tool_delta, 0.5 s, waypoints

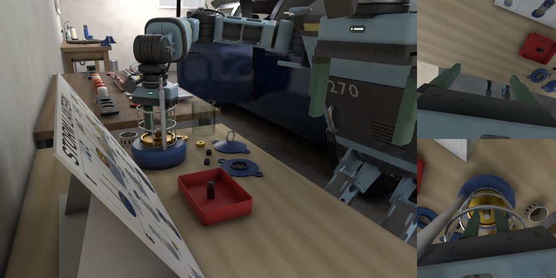R -137 265 745, 0 100 0, -94 0 34, 31. L 184 111 355, 0 100 0, -48 0 88, 110. Base. Camera 349, 0 36 93, 100 0 0

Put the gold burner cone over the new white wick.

R500500433500500500500 L500500500 B500500500
